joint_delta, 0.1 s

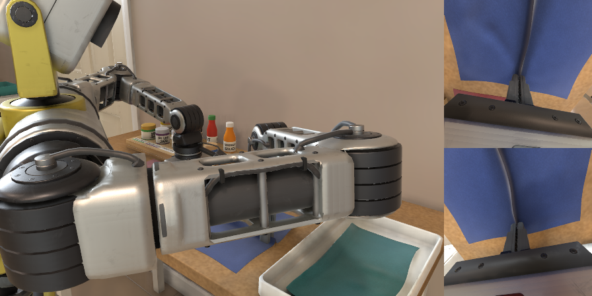R joints 92 10 -100 92 -89 80 -33, 406 23 13, 0 0 -100, 91 42 0, 2. L joints 94 65 -106 135 83 -80 5, 308 226 13, 0 0 -100, -91 -42 0, 2. Torso joints 334. Base. Camera 74 -524 426, 37 87 -33, 92 -39 0

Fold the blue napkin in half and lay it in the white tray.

R502500502501502502497498 L501501501502502498500503
